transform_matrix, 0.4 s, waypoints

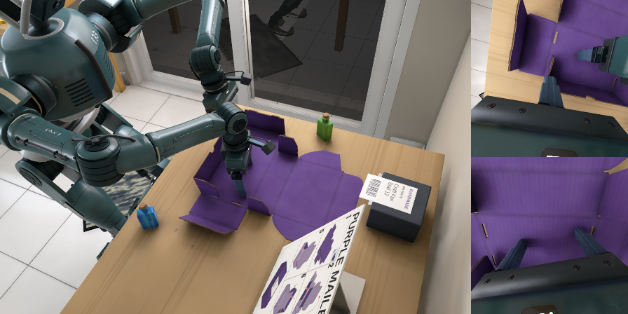R 554 -30 16, 9 1 -100, 21 -98 1, 95. L 471 93 76, 27 -2 -96, -1 -100 2, 0. Base. Camera 854 -636 852, -31 59 -74, 92 38 -9
right matrix: 0.974 0.208 0.090 0.554 0.208 -0.978 0.006 -0.030 0.089 0.013 -0.996 0.016; gripper: 0.095
left matrix: 0.964 -0.011 0.265 0.471 -0.006 -1.000 -0.019 0.093 0.266 0.017 -0.964 0.076; gripper: 0.000
base: 0.000 0.000 0.000

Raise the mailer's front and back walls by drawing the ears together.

right matrix: 0.954 0.214 0.212 0.549 0.220 -0.976 -0.003 -0.031 0.206 0.050 -0.977 0.002; gripper: 0.096
left matrix: 0.969 0.190 0.157 0.516 0.194 -0.981 -0.011 0.121 0.152 0.041 -0.988 0.102; gripper: 0.040
